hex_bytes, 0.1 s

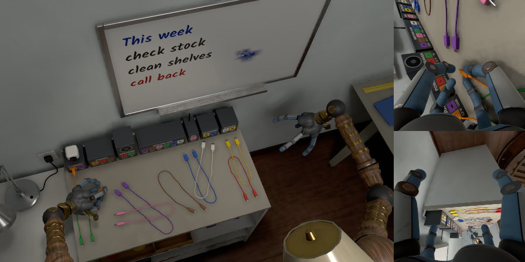R 530 1659 869, -50 87 -6, -52 -35 -77, 195, tips 0 -110 179, 109 0 179, 0 109 179, -109 0 179. L -384 1725 606, 46 61 64, 31 56 -77, 34, tips 0 26 178, 27 0 179, 0 -27 178, -27 -1 179. Base. Camera 1755, 4 88 47, 100 -4 0

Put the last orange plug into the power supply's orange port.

800800800800800800000800800800800800800800800800800800800800800800800800800E058007BA80A7E780080080084080D8127F97FE800800800
